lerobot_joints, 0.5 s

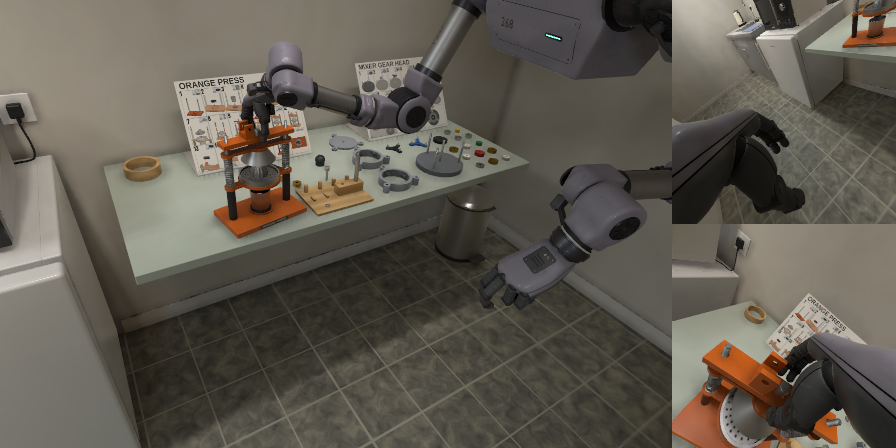R joints 20 -1 89 -35 -93 64, 529 -359 1030, 2 1 -100, 34 -94 0, 44, tips 15 16 124, 23 75 125, 5 75 125, -12 42 59, -27 39 53. L joints -48 12 139 15 -60 5, 200 256 947, -14 -15 -98, -99 10 12, 59, tips 15 -9 124, 24 -84 125, 5 -84 126, -11 -40 66, -27 -37 60. Torso joints 690. Base. Camera 713 649 1479, -31 -75 -58, -94 35 6
{"right_j1.pos": 19.7, "right_j2.pos": -1.2, "right_j3.pos": 89.5, "right_j4.pos": -35.3, "right_j5.pos": -93.1, "right_j6.pos": 63.9, "right_grip.pos": 46, "right_thumb_x.pos": 14.5, "right_thumb_y.pos": 16.3, "right_thumb_z.pos": 124.3, "right_index_x.pos": 23.0, "right_index_y.pos": 75.0, "right_index_z.pos": 125.4, "right_middle_x.pos": 5.0, "right_middle_y.pos": 75.1, "right_middle_z.pos": 125.5, "right_ring_x.pos": -11.6, "right_ring_y.pos": 41.5, "right_ring_z.pos": 58.5, "right_little_x.pos": -27.4, "right_little_y.pos": 38.9, "right_little_z.pos": 53.2, "left_j1.pos": -48.1, "left_j2.pos": 11.8, "left_j3.pos": 139.0, "left_j4.pos": 15.0, "left_j5.pos": -59.9, "left_j6.pos": 4.9, "left_grip.pos": 62, "left_thumb_x.pos": 15.1, "left_thumb_y.pos": -9.5, "left_thumb_z.pos": 124.3, "left_index_x.pos": 23.9, "left_index_y.pos": -83.9, "left_index_z.pos": 125.4, "left_middle_x.pos": 5.0, "left_middle_y.pos": -83.9, "left_middle_z.pos": 125.7, "left_ring_x.pos": -11.3, "left_ring_y.pos": -40.2, "left_ring_z.pos": 65.9, "left_little_x.pos": -27.0, "left_little_y.pos": -37.2, "left_little_z.pos": 59.7, "t1.pos": 689.7, "forward.pos": 0.0, "left.pos": 0.0, "turn_left.pos": 0.0}

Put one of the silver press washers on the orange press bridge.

{"right_j1.pos": 21.5, "right_j2.pos": -1.2, "right_j3.pos": 94.5, "right_j4.pos": -35.3, "right_j5.pos": -98.1, "right_j6.pos": 59.2, "right_grip.pos": 46, "right_thumb_x.pos": 14.6, "right_thumb_y.pos": 17.2, "right_thumb_z.pos": 124.3, "right_index_x.pos": 23.5, "right_index_y.pos": 76.5, "right_index_z.pos": 125.4, "right_middle_x.pos": 5.0, "right_middle_y.pos": 76.5, "right_middle_z.pos": 125.5, "right_ring_x.pos": -11.5, "right_ring_y.pos": 40.0, "right_ring_z.pos": 65.7, "right_little_x.pos": -27.4, "right_little_y.pos": 37.9, "right_little_z.pos": 58.2, "left_j1.pos": -48.1, "left_j2.pos": 11.8, "left_j3.pos": 139.1, "left_j4.pos": 14.9, "left_j5.pos": -59.9, "left_j6.pos": 4.9, "left_grip.pos": 62, "left_thumb_x.pos": 15.0, "left_thumb_y.pos": -9.7, "left_thumb_z.pos": 124.3, "left_index_x.pos": 24.1, "left_index_y.pos": -84.3, "left_index_z.pos": 125.4, "left_middle_x.pos": 5.0, "left_middle_y.pos": -83.8, "left_middle_z.pos": 125.7, "left_ring_x.pos": -11.6, "left_ring_y.pos": -40.8, "left_ring_z.pos": 65.2, "left_little_x.pos": -27.1, "left_little_y.pos": -37.2, "left_little_z.pos": 59.4, "t1.pos": 689.7, "forward.pos": 0.0, "left.pos": 0.0, "turn_left.pos": 0.0}
